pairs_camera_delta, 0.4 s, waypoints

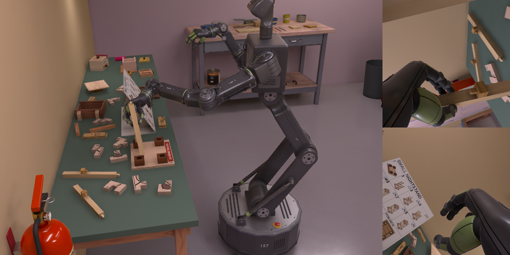R -1 -504 2278, -66 66 35, -64 -26 -72, 35, tips 15 22 124, 24 72 125, 7 72 125, -10 40 66, -21 39 60. L -257 -22 1689, 17 80 -57, 98 -10 16, 18, tips 15 -28 124, 24 -59 126, 6 -63 123, -10 -43 55, -22 -42 51. Base. Camera 952, -3 -90 -44

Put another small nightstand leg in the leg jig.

R: position x=+0 y=+0 z=+0 thumb thumb_x=+0 thumb_y=+0 thumb_z=+0 middle middle_x=+0 middle_y=+0 middle_z=+0 little little_x=+0 little_y=+0 little_z=+0 | L: position x=+1 y=+13 z=+6 rotation rx=+0.1 ry=+0.0 rz=+0.0 grip=-15 thumb thumb_x=+3 thumb_y=-12 thumb_z=-3 index index_x=-2 index_y=+12 index_z=-5 middle middle_x=+0 middle_y=+1 middle_z=+0 ring ring_x=+0 ring_y=+1 ring_z=+0 little little_x=+1 little_y=+0 little_z=+1 | base forward=+0 left=+0 turn_left=+0.0
